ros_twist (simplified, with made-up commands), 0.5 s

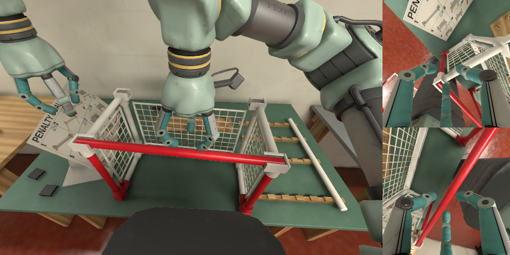R 333 25 366, 0 1 -100, -100 10 0, 45, tips 0 -30 147, 27 15 147, -26 15 146. L 404 332 384, 0 0 -100, 99 -16 0, 44, tips 0 30 147, 26 -15 147, -26 -15 147. Base. Head 3 44. Camera 107 8 616, 72 4 -70, 5 -100 0

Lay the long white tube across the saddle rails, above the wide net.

right_twist: {linear: {x: 0.106, y: -0.253, z: 0.025}, angular: {x: -0.01, y: 0.00, z: -0.58}}
right_gripper: {position: 0.045}
right_thumb: {thumb_x: 0.000, thumb_y: 0.000, thumb_z: 0.000}
right_index: {index_x: 0.000, index_y: 0.000, index_z: 0.000}
right_middle: {middle_x: 0.000, middle_y: 0.000, middle_z: 0.000}
left_twist: {linear: {x: 0.001, y: -0.002, z: 0.000}, angular: {x: 0.00, y: 0.00, z: 0.00}}
left_gripper: {position: 0.044}
left_thumb: {thumb_x: 0.000, thumb_y: 0.000, thumb_z: 0.000}
left_index: {index_x: 0.000, index_y: 0.000, index_z: 0.000}
left_middle: {middle_x: 0.000, middle_y: 0.000, middle_z: 0.000}
cmd_vel: {linear: {x: 0.000, y: 0.000}, angular: {z: 0.000}}
head: {pan: 0.00, tilt: 0.00}
